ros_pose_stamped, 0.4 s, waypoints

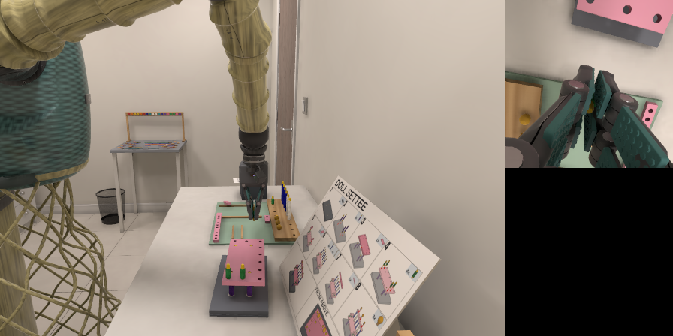R 647 -170 132, 1 0 -100, -95 32 -1, 4. Base. Camera 412 -1042 493, 25 94 -25, 97 -25 0
pose: {position: {x: 0.6467, y: -0.1700, z: 0.1320}, orientation: {x: -0.585, y: 0.811, z: -0.001, w: 0.004}}
gripper: {position: 0.0039}
base: {forward: 0.0000, left: 0.0000, turn_left: 0.000}

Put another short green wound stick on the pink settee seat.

pose: {position: {x: 0.6099, y: -0.2373, z: 0.1277}, orientation: {x: -0.601, y: 0.799, z: 0.001, w: 0.000}}
gripper: {position: 0.0012}
base: {forward: 0.0001, left: 0.0000, turn_left: 0.000}
